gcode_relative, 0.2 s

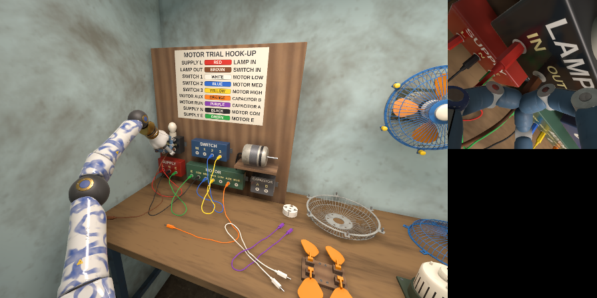R 698 277 209, 68 -5 -73, 31 -88 35, 0, tips 0 -9 133, 4 3 130, -8 6 134. Base. Camera -66 -306 547, 88 35 -33, 37 -93 2

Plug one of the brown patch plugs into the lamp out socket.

G91 G1 X3.1 Y0.1 Z-0.6 A-0.1 B-0.2 C0.0 S21.3
